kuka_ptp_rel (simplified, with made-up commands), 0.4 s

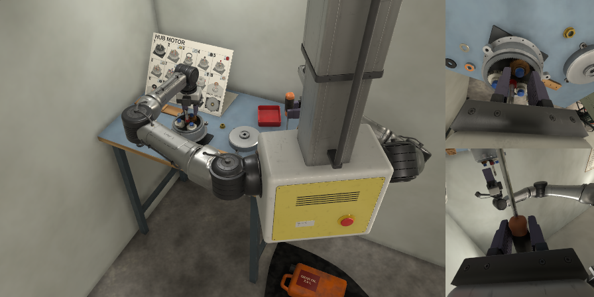R joints 41 37 -46 114 121 -41 -56, 454 -27 1008, -2 100 0, -100 -2 0, 31. L joints 89 50 -91 84 89 -88 -160, 593 347 938, 0 0 -100, -24 -97 0, 32. Torso joints 272. Base. Camera -668 272 1922, 72 -3 -69, -8 -100 -4

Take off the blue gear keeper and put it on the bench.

R: GRIP(25.0)
L: PTP_REL {A1 -1.34, A2 -0.09, A3 -0.13, A4 -0.19, A5 -0.73, A6 1.24, A7 -0.05}
L: GRIP(26.6)
